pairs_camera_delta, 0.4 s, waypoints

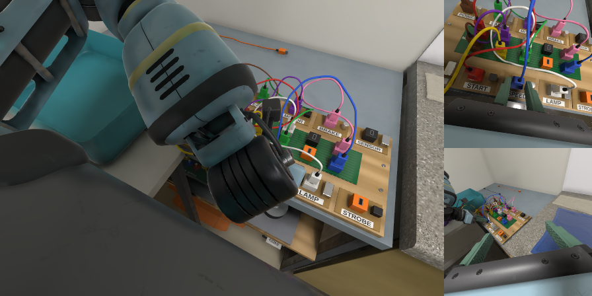R 447 81 142, -34 -47 82, 93 -31 21, 110. L 94 27 412, 31 -3 95, 88 39 -27, 29. Base. Head 28 55. Camera 1263, 0 -57 -82

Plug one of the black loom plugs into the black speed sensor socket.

R: position x=+0 y=+0 z=+0 | L: position x=-7 y=-79 z=-57 rotation rx=-21.9 ry=-13.4 rz=-2.4 | base forward=+0 left=+0 turn_left=+0.0
